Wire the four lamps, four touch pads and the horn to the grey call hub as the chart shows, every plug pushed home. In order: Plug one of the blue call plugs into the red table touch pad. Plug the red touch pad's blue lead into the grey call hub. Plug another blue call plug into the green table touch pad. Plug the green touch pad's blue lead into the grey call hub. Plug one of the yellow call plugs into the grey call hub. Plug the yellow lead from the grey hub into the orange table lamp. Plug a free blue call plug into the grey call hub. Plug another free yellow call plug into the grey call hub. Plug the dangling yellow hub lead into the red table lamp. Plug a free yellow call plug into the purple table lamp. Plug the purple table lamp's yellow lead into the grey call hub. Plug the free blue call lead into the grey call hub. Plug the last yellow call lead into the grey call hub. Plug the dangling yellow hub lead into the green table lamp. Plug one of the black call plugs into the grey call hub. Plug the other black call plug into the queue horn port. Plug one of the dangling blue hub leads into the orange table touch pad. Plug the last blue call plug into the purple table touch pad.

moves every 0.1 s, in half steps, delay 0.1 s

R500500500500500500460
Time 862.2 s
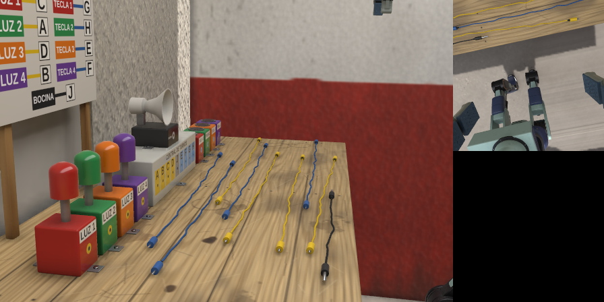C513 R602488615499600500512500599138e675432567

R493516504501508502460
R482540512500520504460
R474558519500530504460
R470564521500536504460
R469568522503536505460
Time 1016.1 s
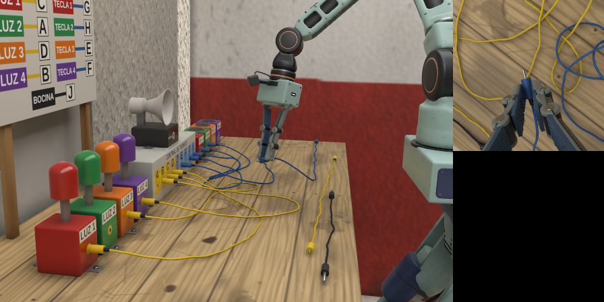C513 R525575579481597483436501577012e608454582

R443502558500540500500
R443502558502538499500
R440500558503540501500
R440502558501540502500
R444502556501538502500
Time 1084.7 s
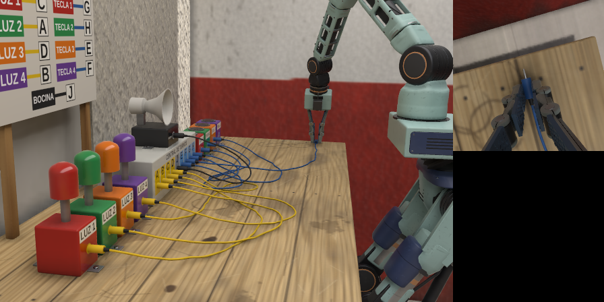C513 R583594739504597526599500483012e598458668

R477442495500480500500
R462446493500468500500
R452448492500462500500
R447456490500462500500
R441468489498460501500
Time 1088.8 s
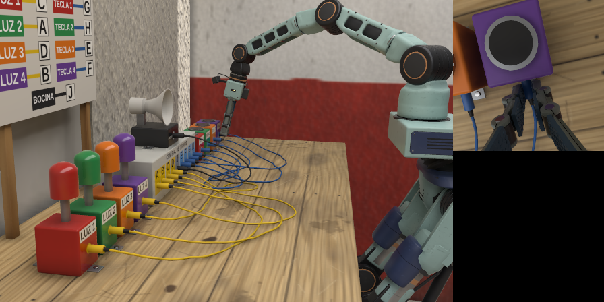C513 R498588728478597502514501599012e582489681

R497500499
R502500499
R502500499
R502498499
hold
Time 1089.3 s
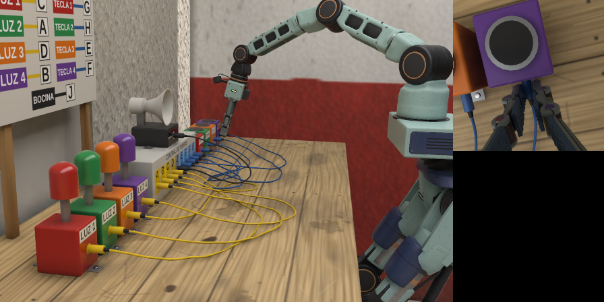C513 R498588728475597503515500599012e583487681

hold
R502498499500500500517
hold
hold
hold
R500502500
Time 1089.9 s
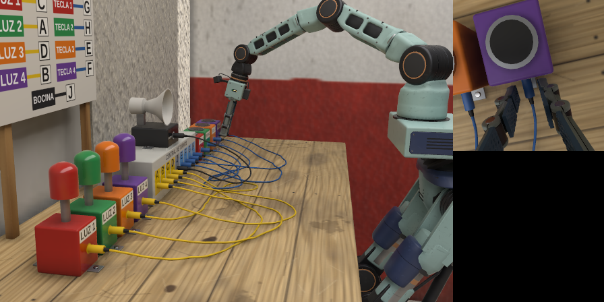C513 R498588728475597503515500599029e583487681

hold
R506488499
R512462498
R528440494
R548434487
R563436482500500500500
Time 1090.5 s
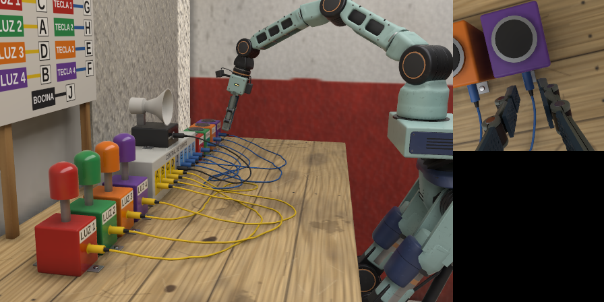C513 R503579727475597504515500599030e590476679

R570442469
R573446458e567422472
R573450453499502498500
R573454451
R572456449497502499500
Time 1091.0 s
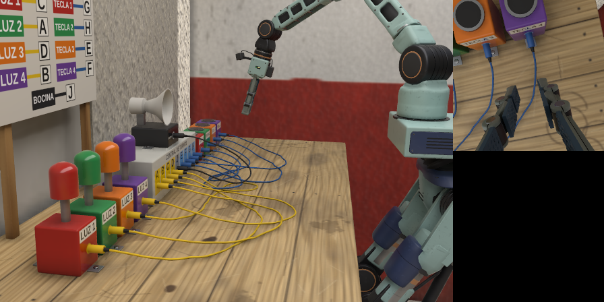C513 R522564717475597505516499599029e607455670

R572454449
R572454449
R568458449499500498500
R565460453499502498500
R554466461
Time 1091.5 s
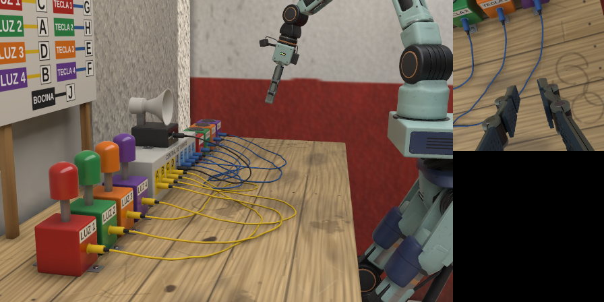C513 R539553705474596505517499599030e619442657

R544472469
R528484480
R513492491
hold
hold
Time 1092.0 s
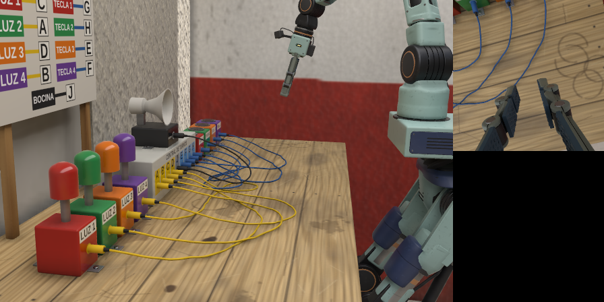C513 R549547698474597505518500598029e625436645

hold
hold
hold
hold
hold
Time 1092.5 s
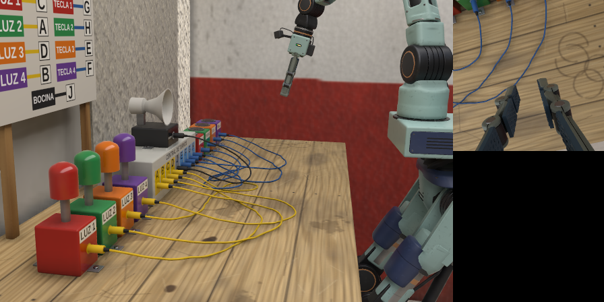C513 R549547698475597505518500598030e625437645

hold
hold
hold
hold
hold
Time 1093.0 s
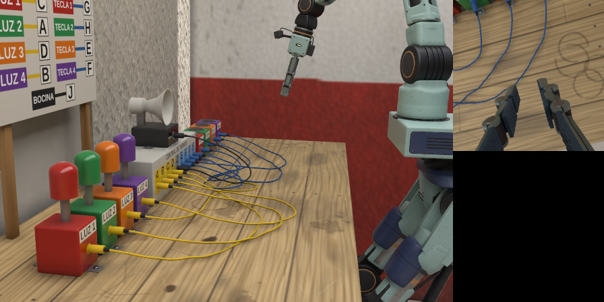C513 R549547698475597505518500598030e625437645

done
